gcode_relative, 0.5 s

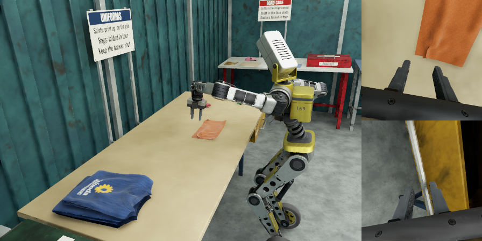R 176 -509 714, 69 18 -70, 71 1 71, 29. L 534 133 952, 8 0 -100, -100 -1 -8, 42. Base. Camera -102 1711 1620, 40 -84 -37, -91 -41 -5

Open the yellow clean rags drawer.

T1 G91 G1 X14.1 Y3.6 Z-13.8
